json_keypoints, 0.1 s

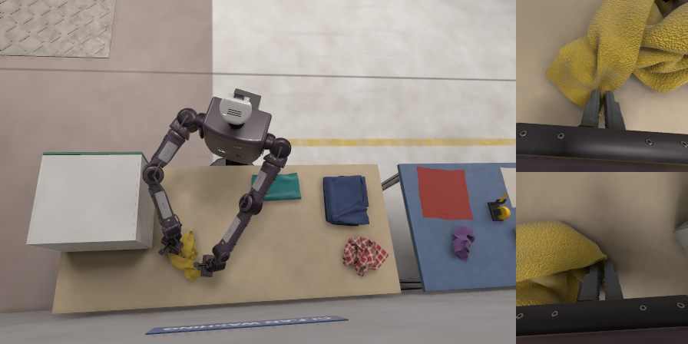R 631 -174 838, 32 -8 -94, -23 -97 0, 6. L 675 6 838, 17 -45 -88, -97 -22 -7, 7. Base. Camera 717 151 2686, -34 0 -94, -27 96 10
{"right": {"points": [592.4, -164.9, 950.9, 633.6, -161.4, 837.5, 627.7, -187.1, 837.6]}, "left": {"points": [654.6, 59.8, 943.5, 661.7, 3.0, 837.1, 688.1, 9.1, 839.1]}, "base": [0.0, 0.0, 0.000]}

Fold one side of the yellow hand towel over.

{"right": {"points": [587.6, -164.9, 964.5, 628.2, -157.8, 851.0, 623.8, -183.8, 850.9]}, "left": {"points": [651.1, 64.0, 956.0, 655.3, 7.8, 849.2, 682.5, 14.1, 850.6]}, "base": [-0.2, 0.2, 0.000]}
